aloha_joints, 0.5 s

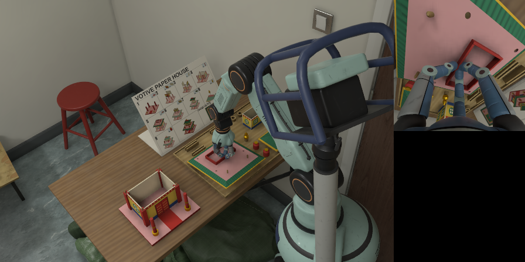R joints 37 39 109 8 28 -14, 366 -290 70, 0 0 -100, 87 -50 0, 1, tips 0 -13 147, 6 3 147, -6 3 147. Torso joints 298. Base. Camera -25 842 1376, 29 -66 -69, -94 -32 -10
[0.642, 0.676, 1.897, 0.136, 0.481, -0.236, 0.01, 0.000, -0.013, 0.147, 0.006, 0.003, 0.147, -0.006, 0.003, 0.147, 0.298, 0.000, 0.000, 0.000]

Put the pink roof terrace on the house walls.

[0.477, 0.493, 1.891, 0.077, 0.661, -0.012, 0.26, 0.000, 0.015, 0.128, -0.029, -0.016, 0.114, 0.026, -0.014, 0.116, 0.298, 0.000, 0.000, 0.000]
